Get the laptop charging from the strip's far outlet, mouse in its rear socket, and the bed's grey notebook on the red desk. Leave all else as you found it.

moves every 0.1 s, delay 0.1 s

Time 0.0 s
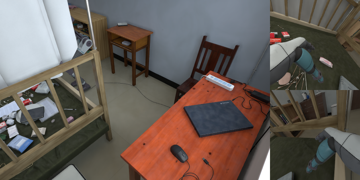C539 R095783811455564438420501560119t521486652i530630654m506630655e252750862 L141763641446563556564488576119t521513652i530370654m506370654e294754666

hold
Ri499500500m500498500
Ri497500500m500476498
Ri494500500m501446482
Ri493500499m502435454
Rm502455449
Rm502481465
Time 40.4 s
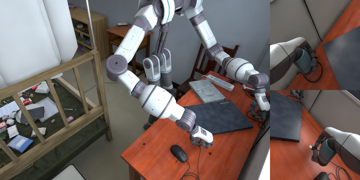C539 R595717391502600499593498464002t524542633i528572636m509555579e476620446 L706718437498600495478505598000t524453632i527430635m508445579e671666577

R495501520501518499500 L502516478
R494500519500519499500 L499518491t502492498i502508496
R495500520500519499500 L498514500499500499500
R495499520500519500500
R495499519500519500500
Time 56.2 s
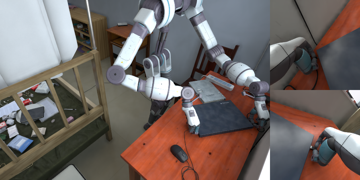C539 R593724421503600498513497401002t525541634i527572634m509555579e474650469 L700724432494600493481506598000t525453633i528430635m508445579e667666570

hold
hold
R500500501500499500500
hold
hold
R501500500t501511495i502490495 Lt503491496i501510494
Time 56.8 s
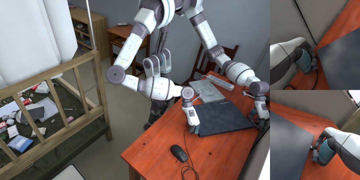C539 R593724421503600498514497401002t525541634i527572634m509555579e474650469 L700724432494600493481506598000t525453633i528430635m508445579e667666570

R503500501500502500500t501517492i503485492m500500501 L496500500500498500500t504485492i503516490
R504500502500504500500t501519490i503484490 L494500500500496500500t504483491i503517489
R504500502500505500500t502520490i503482490 L494500499500495500500t504482491i504518489
R504500502500504500500m500501499 L493500499500496500500i504518488
R503500503500504501500 L492500499500496500500
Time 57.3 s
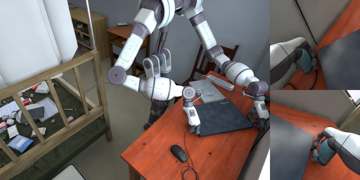C539 R594723421503600498508497400001t523542634i530572635m509555579e476653470 L699724432494600493475506597000t525453634i527430635m508445579e666667571

R503500501500503501500 L492500498500496500500
R503500501500503500500 L492500498500497500500
R503500501 L492500498500498500500t503482489i504518489
R503500501500502500500 L492500497
R503500500 L492500497500499500500
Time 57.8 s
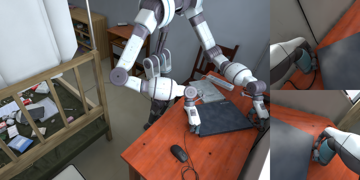C539 R595723421503600497503497400001t521543634i528572636m509556578e478655471 L699724432494600492469506595000t523452633i527430636m508445579e664668571

R504500500500501500500 L492501498500499500500
R504500500500501500500 L492501498500499500500
Rt507519490
R503500500500501500500 L491501498500500500500
R504500500
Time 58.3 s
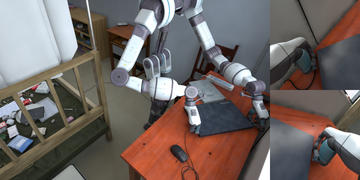C539 R595723421502600497501497400001t521543634i528572636m509556578e479656472 L698724432495600492467506594000t523451633i527430636m508445579e663669572

L491501498
hold
hold
Rt508522488i503479486 Lt505481488i505521486
R504500500t509524486i504477484 L490501497t505479486i505523484
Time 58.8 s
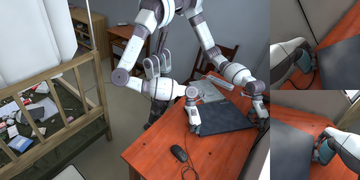C539 R595723421502600497500497400001t521543634i528572636m509556578e480656472 L698724432495600492467506594000t522451633i527429636m508445579e663669572

R506500500 L489500497
R506500501 L488501497t506478486
R506500501 L489502496
L489503497
R507500501t507524485i505477485 L488503498
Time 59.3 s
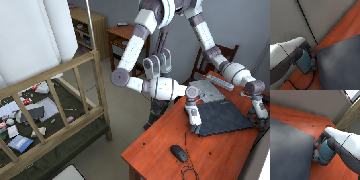C539 R596723421502600497500497400001t520542634i527572636m509556578e480657472 L697723432495600492467506594000t520451632i527429637m508445579e663669572

hold
L488502499500501501500
R504501500 L488501499
R504501500 L488501498
R505501500 L488501496
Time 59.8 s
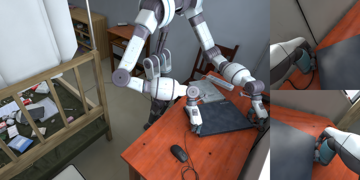C539 R597723421502600497500497400001t518543633i527572636m509556578e481657472 L697723432495600492466506594000t520450632i527429637m508445579e662670572

R506501501 L488502496
R507501501 L487502497
hold
hold
hold
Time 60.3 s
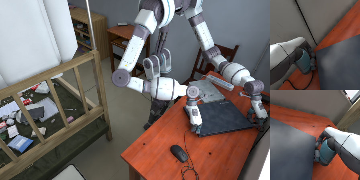C539 R597723421502600497500497400001t517543633i527572636m509556578e482658472 L696723432495600492467506594000t518450632i527428637m508445579e662670572

hold
hold
R507501501
hold
hold
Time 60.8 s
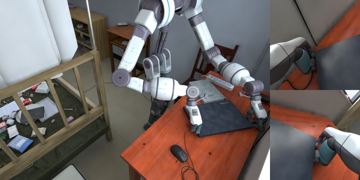C539 R597723421502600497500497400001t517543633i527572636m509556578e482658472 L695723432495600492467506594000t519450632i527428637m508445579e662670572

hold
R503501501t509520488i504479487 L494502499t505489494i503514492
R501501500t509517491i503482490 L496502499t500500499i500501500
R500501500t509515492i503484491 L497502499t500501500i499500500
Rt507514493i500486492 L497502500i499499500
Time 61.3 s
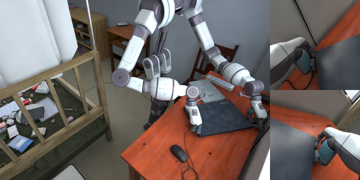C539 R596723421503600497500497400000t521543634i532571636m509556578e481657472 L695723432494600492467506594000t518451632i527428637m508445579e662670572

Rt504513493i497488493 L500499500t501501500i500498500
R502501500t505512493i498489493 L503495501t500502500
Rt506512494 L504490501t500505500i499495499m500500501
R500501500500500500500t506512494i502489494 L504488501t502509501i499493499m500501506
Ri502490494 L506485501500501499500t504511502i499492499m500500507
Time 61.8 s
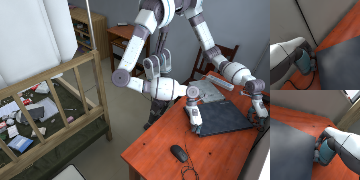C539 R597723421503600497500497400002t519542634i527572636m509556578e481658472 L696720432494599492467506594002t519457632i526422636m508445581e663669572

Rt505511494 L510483502500504499500t504509501m500500507
L514482502501506498500t503505500i500498499m500500507
Rt505511495 L516484502501508497500m500501506
L512488502501508498500t501501500m500500504
R499501500 L509491502500506499500m500500502
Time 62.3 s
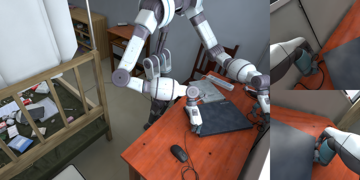C539 R597723421503600497501497400002t519542633i527571636m509556578e481657472 L703711433498600493478506597013t524465633i526418635m508446592e670665572

L505495501
hold
hold
hold
hold
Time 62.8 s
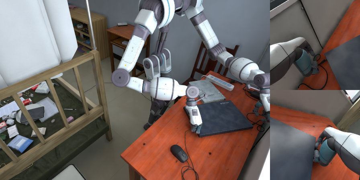C539 R597723421503600497501497400002t519542633i527571636m509556578e481657472 L704710433498600493480507598013t524466633i526418635m508446593e671664572

hold
hold
hold
hold
L500501500
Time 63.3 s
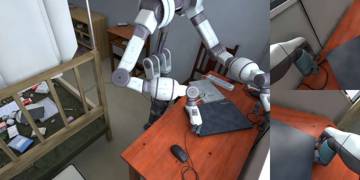C539 R597723421503600497500497400002t519542633i527571636m509556578e481657472 L704710433498600493480507598013t524466633i526418635m508446593e671664572

L498505499502498499500t500499500i500501500
L496510498503495499500t500497499i500503499m500500499
Rt504511495 L493516497504492499500t500499500i500501500m500500501
L492521497504490499500t500499499i500502499m500500501
L491523497504492499500t501495498i501505498m500500497
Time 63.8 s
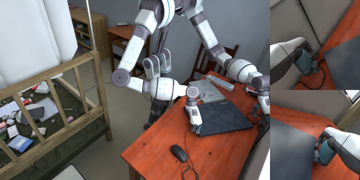C539 R597723421503600497500497400002t519542633i527571636m509556578e481657472 L702716433499600498470502595011t524464633i526420635m508446593e667665569

L494523498503494499500t500501500i500500501m500499500
L497519499t500498500i500502500m500500499
L499515499500499499500t500502501i500498501m500500502
Lt500501501
L500502500
